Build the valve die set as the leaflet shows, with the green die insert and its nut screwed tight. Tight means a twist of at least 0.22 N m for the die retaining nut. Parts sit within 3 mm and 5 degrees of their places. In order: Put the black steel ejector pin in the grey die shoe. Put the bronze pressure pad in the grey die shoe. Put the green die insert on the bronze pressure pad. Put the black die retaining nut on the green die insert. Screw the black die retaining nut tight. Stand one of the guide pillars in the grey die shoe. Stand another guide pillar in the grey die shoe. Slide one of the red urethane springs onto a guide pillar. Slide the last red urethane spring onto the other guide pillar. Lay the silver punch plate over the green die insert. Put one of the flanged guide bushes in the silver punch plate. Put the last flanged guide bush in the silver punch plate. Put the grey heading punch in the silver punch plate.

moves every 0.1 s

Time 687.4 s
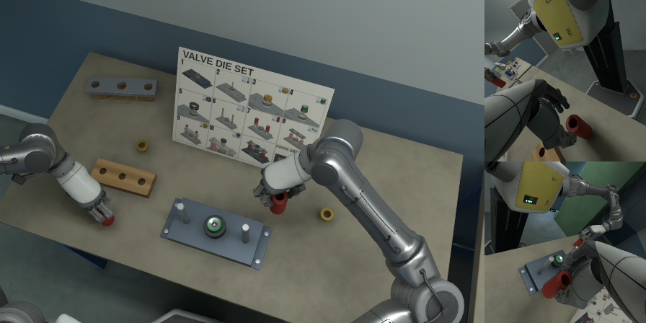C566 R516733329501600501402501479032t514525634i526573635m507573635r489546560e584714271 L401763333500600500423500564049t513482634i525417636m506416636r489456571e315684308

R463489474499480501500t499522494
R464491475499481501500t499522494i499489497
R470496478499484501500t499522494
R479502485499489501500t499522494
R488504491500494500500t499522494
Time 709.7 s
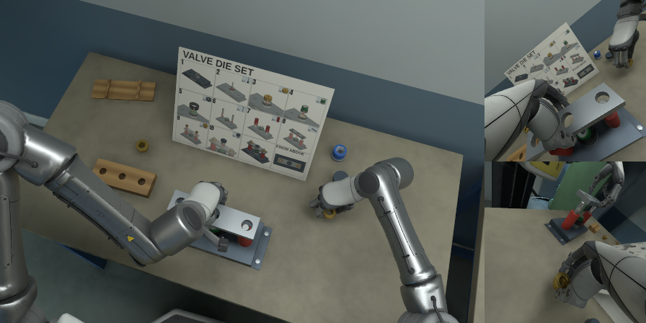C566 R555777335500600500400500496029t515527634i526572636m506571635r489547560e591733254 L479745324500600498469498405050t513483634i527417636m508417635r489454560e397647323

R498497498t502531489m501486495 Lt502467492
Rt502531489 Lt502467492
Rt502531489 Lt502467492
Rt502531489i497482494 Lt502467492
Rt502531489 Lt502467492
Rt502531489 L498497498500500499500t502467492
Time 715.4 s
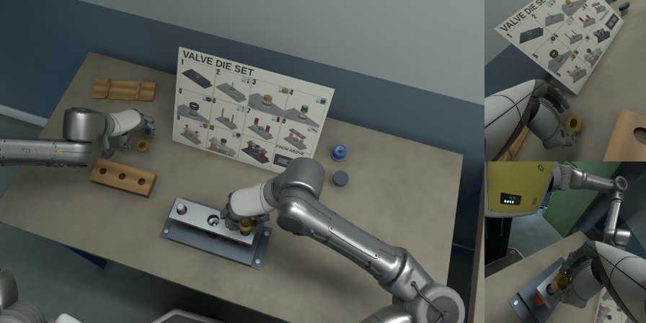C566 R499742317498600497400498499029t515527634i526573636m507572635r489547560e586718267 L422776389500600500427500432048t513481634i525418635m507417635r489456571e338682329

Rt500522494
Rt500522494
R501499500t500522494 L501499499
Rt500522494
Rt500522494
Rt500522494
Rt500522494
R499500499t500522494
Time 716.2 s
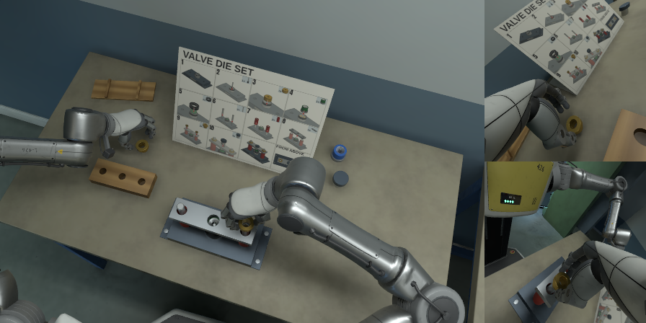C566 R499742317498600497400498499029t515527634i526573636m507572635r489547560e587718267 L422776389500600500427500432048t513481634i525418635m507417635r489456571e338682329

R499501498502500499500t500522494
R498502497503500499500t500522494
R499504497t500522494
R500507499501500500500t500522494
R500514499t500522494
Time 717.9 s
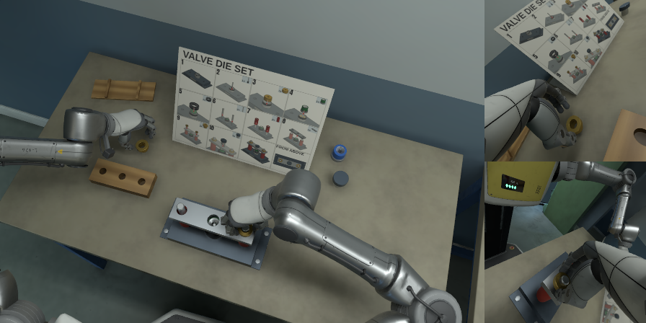C566 R498753317499600500400499499029t515527634i526573636m507572635r489547560e587724265 L422776389500600500427500432048t513481634i525418635m507417635r489456571e338682329

R500504499t500522494
R500503499t500517496i499491498m500493498
Rt500506499i500497499m500498499
Rt500499500i500501500m500501500
R500500499
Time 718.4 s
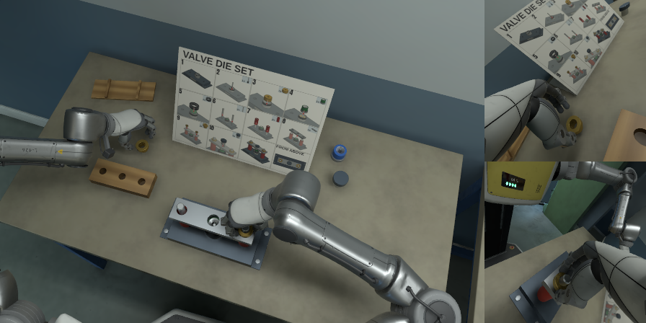C566 R498755317499600500400499499032t514525634i527574636m507573636r489547560e587725265 L422776389500600500427500432048t513481634i525418635m507417635r489456571e338682329

Ri499501500m500501500
Rt500500499i500501500m500501500
Rt500498500i500503500m500503500
Rt499496500i500507500m500507500r500499503
Ri499507500m500508500r500497506
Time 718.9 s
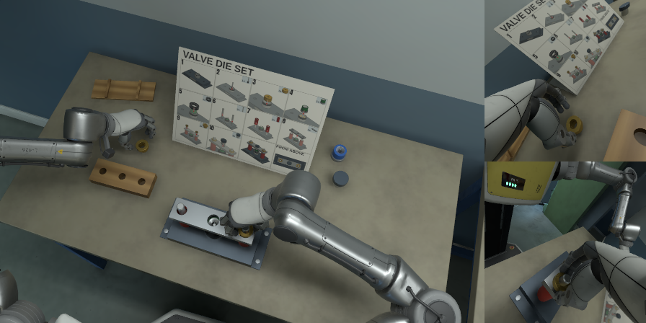C566 R498755317499600500400499499037t514522634i526576635m507576635r489547561e587725265 L422776389500600500427500432048t513481634i525418635m507417635r489456571e338682329

Rt500499500i499506500m500507500r500497507
R499497499i499504500m500505500r500498507 L500500498
R499486499t500497500i500507500m500507500 L499506498501500501500
R501475501t500498500i500502500m500501500r500500503 L499513499
R510476514t499495500i500503500m500502500r500500502 L499515499
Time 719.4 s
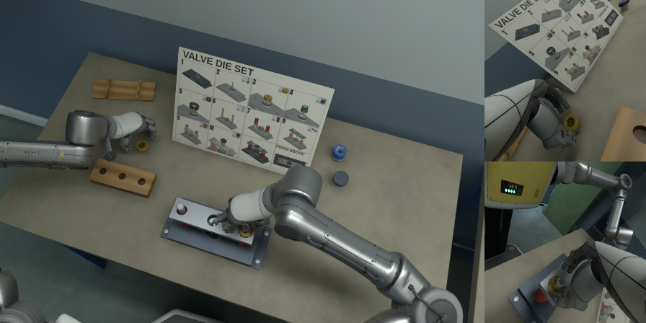C566 R499748318499600500400499499050t513519634i525585635m507585635r489543570e587722266 L422780389499600500427500432048t513481634i525418635m507417635r489456571e338685330

R520484528 L499513499t500498500i500501501m500502500
R526494537500499500500i500501500m500501500 L500507499t501495500i500504501m500505500
R528501540 Lt501495500m500505500
R530506540 Lt501495500i500506500m500505500
R531508538e492502514 Lt501496500i500507500m500505500
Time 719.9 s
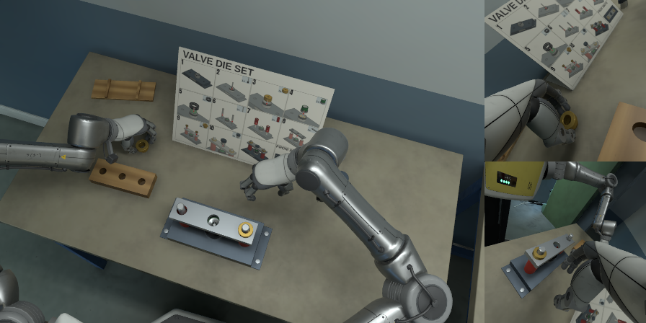C566 R514747339499600499400498498054t513516634i525586635m507586635r489543571e584723272 L422783389499600500427500432037t514476634i525423636m507423635r489456571e337688331

R534510535 Lt501496500i500507500m500505500
R537511532 Lt501496500i500507500m500505500
R541514527501499499500 Lt500499500i500503500m500501500
R543516522 Lt501490498i499506498m500503498r500500499
R545517517 Lt502482495i499509497m500506497r500500497
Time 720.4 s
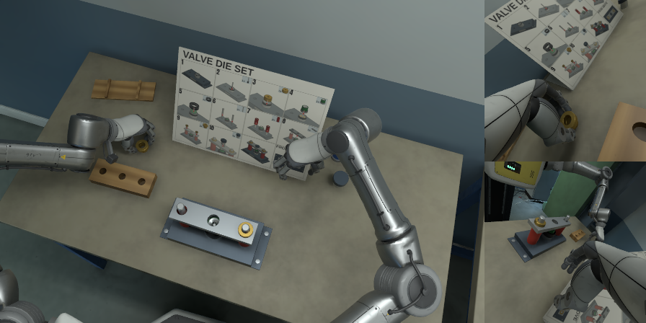C566 R535754354498600500400498497054t513516634i525586635m507586635r489543571e581725277 L422783389499600501427500432032t514475634i526427636m507426635r489456571e337688331

R546518512 L499498499t502476493i499511496m500509496
R546518509 L500493499t502478494r500500497
R545519506500500498500 L500487498t502478494i498513496m500510497r500500497
R542520505 L500485498t502479494r500500497
R537520504 L500485499t501485497i498510498m500507499r500499497
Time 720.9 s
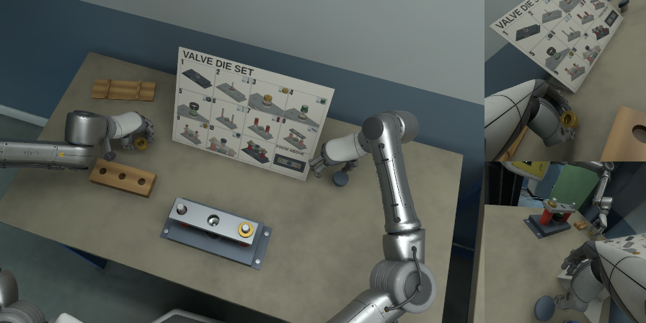C566 R559765359499600499400499497054t513516634i525586635m507586635r489543571e579727279 L422778388500600501427500432030t515473634i526427635m507427635r489456566e337685330

R529521504e493503509 L500490499t501483496i498511498m499508498r500499497
R521521502e494502509 Lt502480495i498512497m499509497r500499497
R511513500 Lt502478494i498513496m499510496r500499497
R503503499501499499500 Lt502478494r500499497
Lt502478494m500509497r500499498
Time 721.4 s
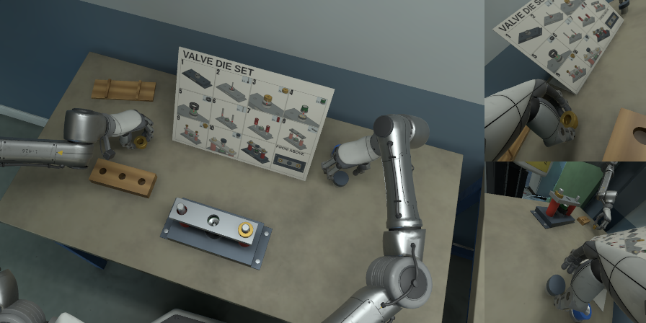C566 R567772361499600500400499496054t513516634i525586635m507586635r489543571e578728280 L422776389499600500427500432030t515474634i526428636m506428635r489454561e337683329

Lt502477494r500499499
Lt502477494
Lt502478494
R499504499 L503493494500503500500t502478494
R498511499500500499500 L509482484500508500500t502477494e503489497
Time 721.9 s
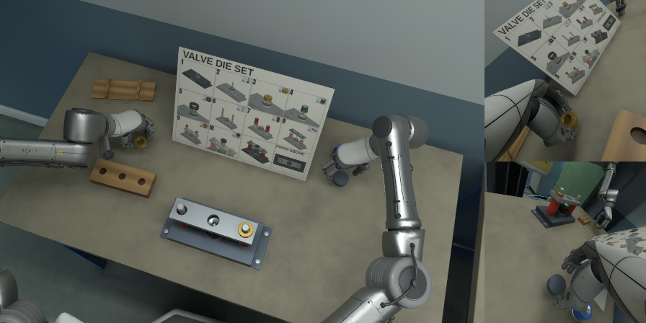C566 R567773361500600500400500496054t513516634i525586635m507586635r489543571e578729280 L422775388500600500426500433030t515474634i526428636m507428635r489454560e337682329

R499515498 L516473473500513500500t502477494
R499514498 L521471464500516500500t502477494e505480493
R499509499t501504500i500497500m500496500 L524471459500518500500t502478494e506482494
R499504499t501505500i500495500m500495500 L525473458500518500500t502478494e510479495
Rt501505500m500495500 L526474457500518500500t502478494
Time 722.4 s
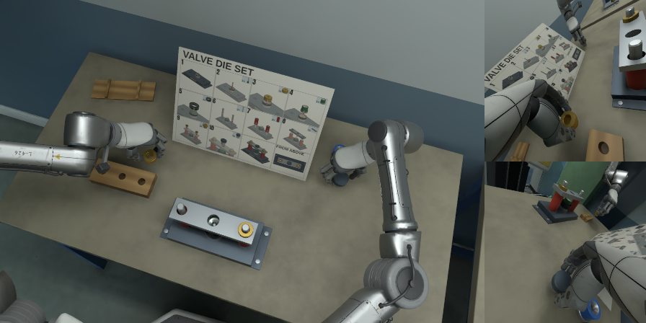C566 R566779361500600500400500496046t513520634i525583635m507582635r489543571e577732280 L435760368500600502408501460030t515474634i526428636m507428635r489454560e338672324

Rt501504500i500495500m500495500 L526475457499518500500t502477494
Rt501504500i500495500m500495500 L526475457499518500500t502478494
Ri500495500m500495500 L526474456500518500500t502478494
Rt501504500i500498500m500499500 L526474456500518500500t502478494
Rt500504499i500498499m500498499 L526475457499518500500t502478494
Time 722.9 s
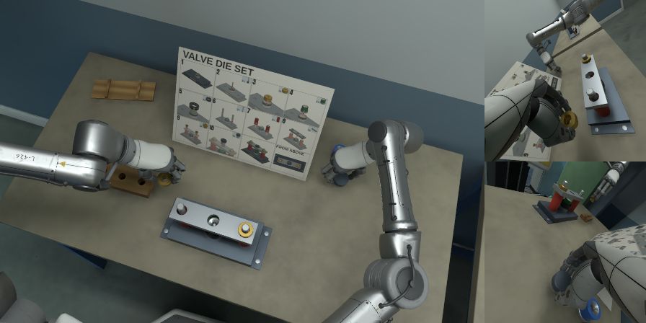C566 R566779361500600500400500496039t514523634i525578636m507578636r489543571e577732280 L449746345501600502400501492030t515474634i526428636m507428635r489454560e345662322

Rt501513498i500494499m500494498r500500497 L525477459499518500500t502477494e517492504
Rt502520495i499490498m500490497 L522480462500516500500t502477494
R499495499t501521495i499489498m500490497r500500497 L517489469500512500500t501478494
R499489499t502521495i499488498m499488497r500500497 L510501481499508500500t501478494
R498484499t501521495r500500497 L505507491t501478494
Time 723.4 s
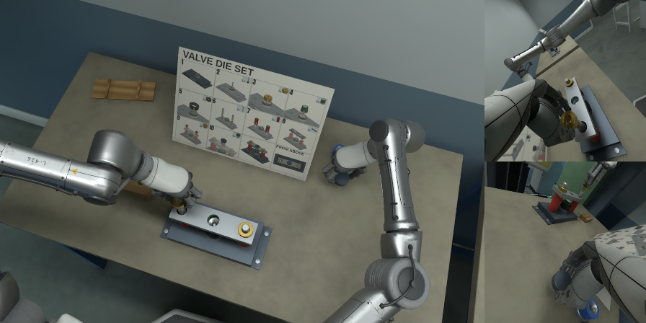C566 R567777361500600500400500496036t514524634i526577636m507577635r489543567e577731280 L459741331500600502401500515030t515474634i526428636m507428635r489454560e352659324

R498482499t502521495r500500497 L500504496499501499500t501477494
R498484499t502521494r500501497 Lt501477494
Rt502522494r500501497 Lt501477494
Rt502522494r500501497 Lt501478494
Rt502521494i498489497r500501497 Lt501478494
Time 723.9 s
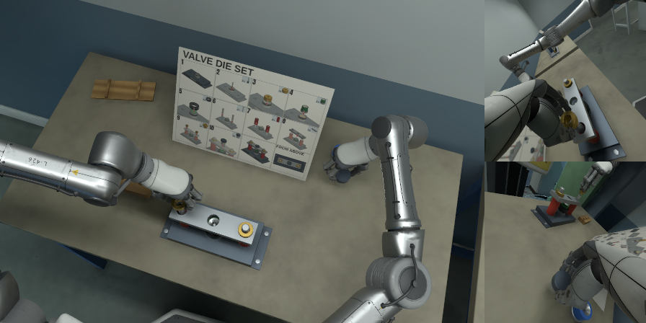C566 R566772361500600500400500496036t514524634i526577636m506576636r489545563e578729280 L459742330501600501401501515030t515474634i526428636m507428635r489454560e352659324

Rt502521494m500489496 Lt501477494
Rt502521494r500501499 L499499499t501477494
Rt502522494r500502499 Lt501477494
R498497498t502522495 L498499499t501478494
R497497498t501522495 Lt501478494
Rt501522495 Lt501477494
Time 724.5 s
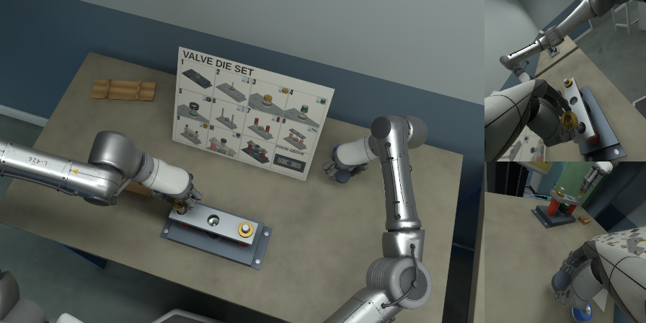C566 R566772361500600500400500496036t514524634i526576635m506576635r489547560e578729280 L459742330501600501401501515030t515474634i526428636m507428635r489454560e352659324

Rt501522495 Lt501477494i499512497
Rt501522495 Lt501477494
Rt501522495 L498500498t501478494
Rt501522494 L498501498501500500500t501478494
Rt501522494 L498502498t501478494
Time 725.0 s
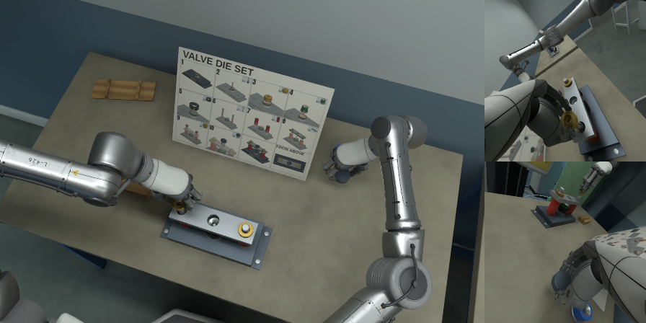C566 R566772361500600500400500496036t514524634i526576635m506576635r489547560e578729280 L459743330501600502401501515030t515474634i526428636m507427635r489454560e352659324

Rt501522494 L498504498t501478494
Rt501522494 L499508498t501478494
Rt501522494 L499515499t501478494e509501505
Rt501522494 L499520499t501478494e511502506
Rt501522494 L499515498t501478494e508503506
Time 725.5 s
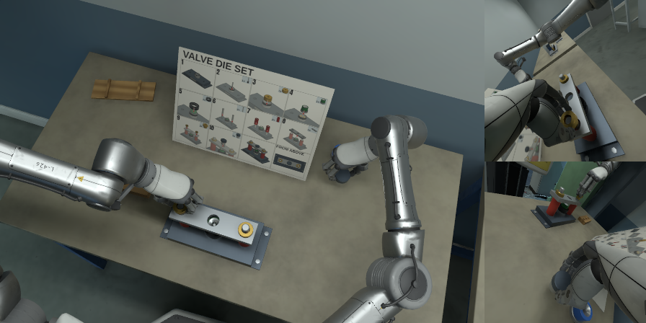C566 R566773361500600500400500496036t514524634i526576635m506576635r489547560e578729280 L459750330501600502401500515030t515474634i526428636m507427635r489454560e355659325

Rt501522494 L498508498501500500500t501478494
Rt501522494 L498505498t501478494
R499497498t501522494 L498504498t501478494
Rt501522494 Lt501478494
Rt501522494 Lt501478494
Rt501522494 Lt501478494
Rt501522494 Lt501478494
Rt501522494 L499500498t501478494
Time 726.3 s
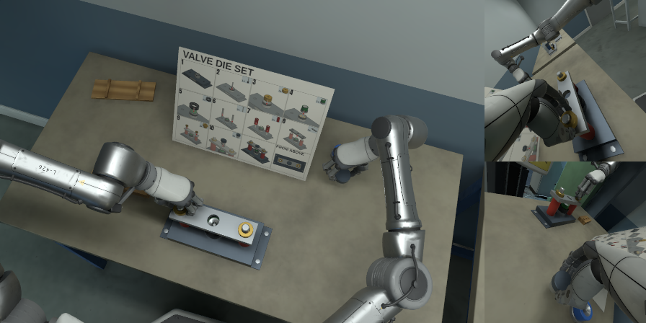C566 R566772360500600500400500496036t514524634i526576635m506576635r489547560e578729280 L458752330501600503401500515030t515474634i526428636m507427635r489454560e356660326

Rt501522494 L499502499t501478494
Rt501522494 L499504499t501478494
Rt501522494 L499505499t501478494
Rt501522494 L499504498500500500500t501483496i498510498m500507498
Rt501522494 Lt500494499i499503499m500502499
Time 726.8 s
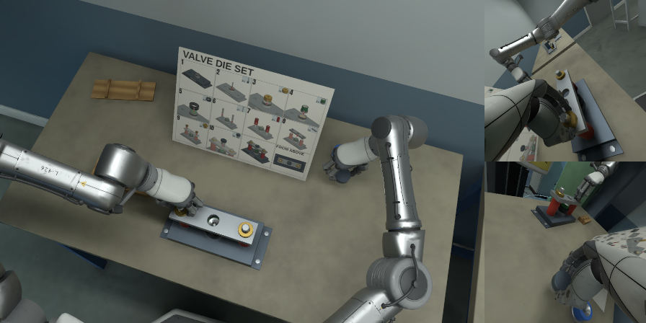C566 R566772360500600500400500496036t514524634i526576635m506576635r489547560e578729280 L458754330501600502401500515030t515474634i526428636m507427635r489454560e357661327

Rt501522494 Lt500501500i500499500m500499500
Rt501522494
Rt501522494 Li500499500m500499500
Rt501522494 Lt500500499i500498500m500499500
Rt501522494 Lt500502500i500496500m500497500
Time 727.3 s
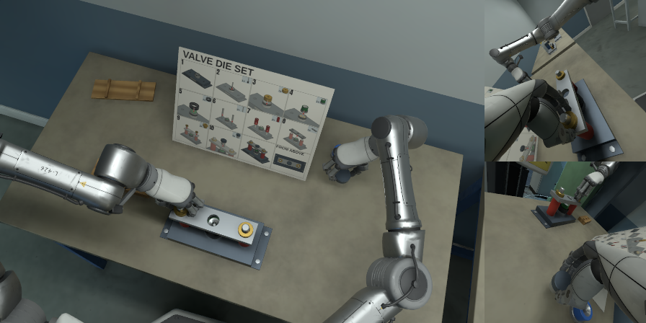C566 R566772360500600500400500496036t514524634i526576635m506576635r489547560e578729280 L458754330501600502401500515034t514476634i526426636m507425635r489454560e357661327

Rt501522494 Lt499504500i500492500m500495500r500501503
Rt501522494 Li500492500m500496500r500501506
Rt500522494 Lt500501500i499493500
R496496499t500522494 L499498499m500499500r500501506
R485487498500498500500t500522494m501490496 L499487499t500502500i499494500m500496500r500501505
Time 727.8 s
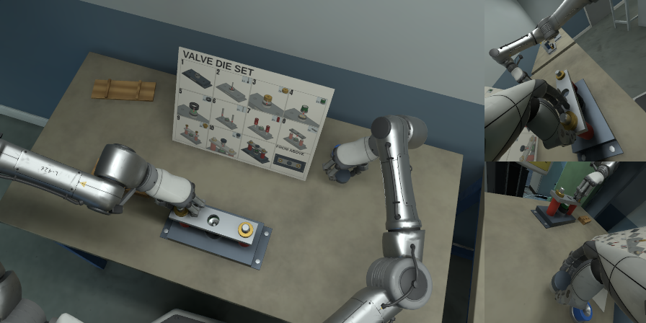C566 R566772360500600500400500496036t514524634i526576635m506576635r489547560e578729280 L458754330501600502401500515044t514479634i525417635m507421635r489455567e357660327

R472477498500495500500t500522494 L497474500t500501500i500499500m500498500r500502504
R460471497500493500500t500522494 L486468507t499504500i500498500m500495500
R451472497500492500500t500522495 L475469515499500500500t499507500i500497500m500493500
R447474498500492500500t500522495m499490497e491493513 L466474523r500500501
R447477497499492500500t500522495e489493515 L462480527499500501500
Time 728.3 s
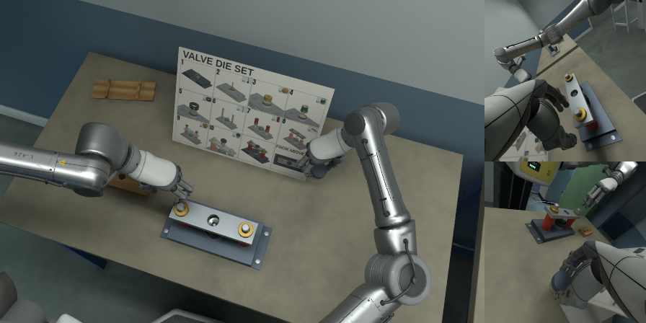C566 R545760359501600500401501484036t514524634i526576635m507576635r489547560e576726283 L450740336501600502401501515057t513486634i525412636m507412636r489457571e343663322

R447478494499492501500t501522494e488494516 L462485528499500501500
R448479491500492501500t501522494e489494514 L464488526499500501500
R449480486500491501500t501522494 L470496521499500501500
R450481482500491501500t500522494 L477504515
R451483478499491501500t500521494 L488505508
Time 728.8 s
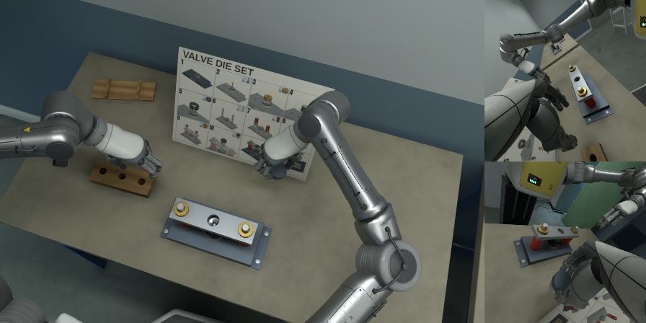C566 R517750354501600500405501468036t514524634i526577635m507576635r489547560e571723289 L433736349501600500401501515059t512487634i525412635m507411636r489457572e330671317

R452485474499491501500t500521494 L496502502
R455487469500492501500t500521494 L499500500500499501500
R458488465500492501500t500522495 L500499499
R460491463499492501500t500522495e493498507
R461493464499492501500t500522495e492498508
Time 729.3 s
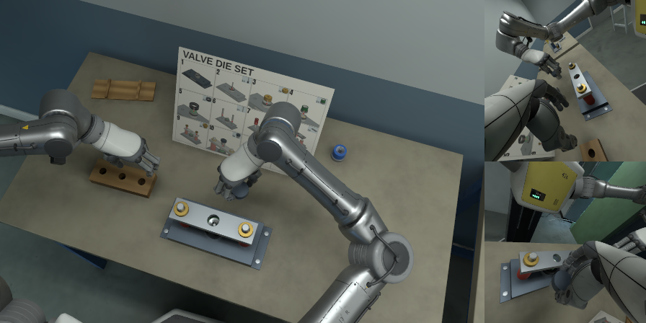C566 R493744337502600500411501454036t514524634i526577635m507576635r489547560e568722293 L431737350500600500401500515059t512487634i525412635m507411636r489457572e330671317

R464496467499493501500t500522494e492500508
R469499470499494501500t500522494e493503507
R477503478499496502500t500522494
R487506487499497501500t500522494
R495504494t500521494
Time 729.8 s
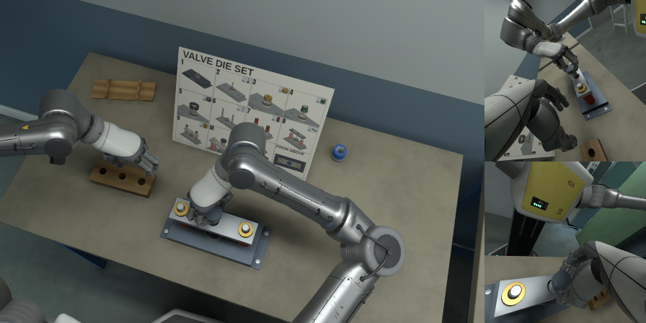C566 R479744324501600499416500445036t514524634i526577635m507576635r489547560e565723296 L431737350500600500401500515059t512487634i525412635m507411636r489457572e330671317

R499501497500500501500t500521494
R500499498t500521494
Rt500522495
Rt500522495
Rt500521495
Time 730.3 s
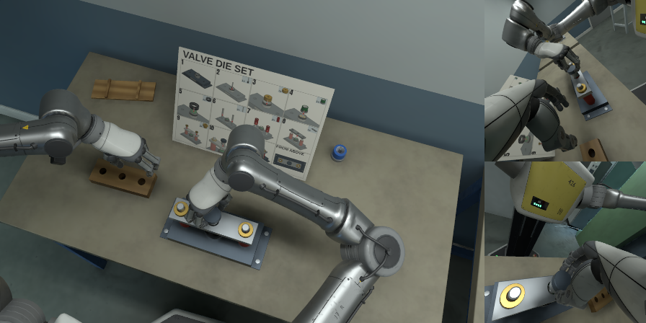C566 R478745323500600499416500445036t514524634i526577635m507576635r489547560e565723296 L431737350500600500401500515059t512487634i525412635m507411636r489457572e330671317

R501499499t500522494 L501499498
R502499499t500522494 L502499498
Rt500522494
Rt500522494
Rt500522494
Rt500522494
R500499498t500521494 L500499499
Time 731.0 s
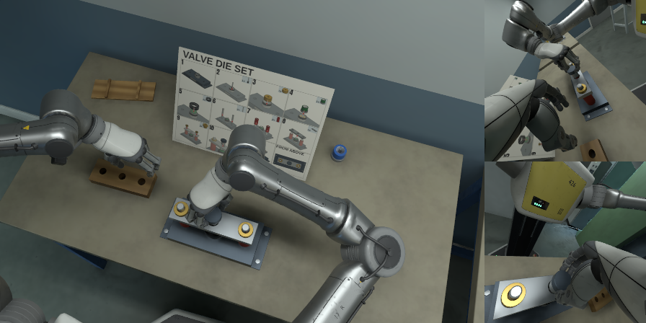C566 R479746324500600499416500445036t514524634i526577635m507576635r489547560e565724295 L432737350500600500401500515059t512487634i525412635m507411636r489457572e330671317

R499500498t500521494
R499502498t500521494
R499504498t500522495
R500504499t500522495
R500503499501500500500t500521495
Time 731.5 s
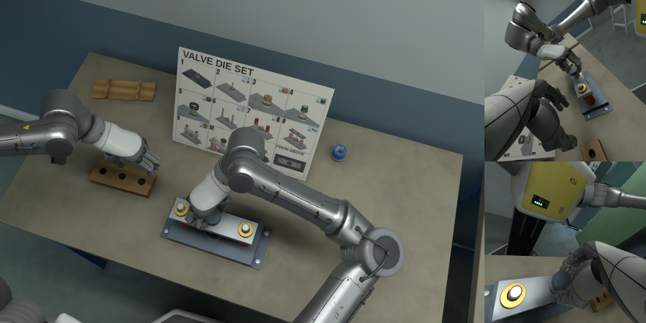C566 R478748323500600499417500445036t514524634i526577635m507576635r489547560e565725295 L432737350500600500401500515059t512487634i525412636m507411636r489457572e330671317

R500502499t500522494
Rt500522494
Rt500522494
Rt500522494
Rt500522494
R500501498t500522494
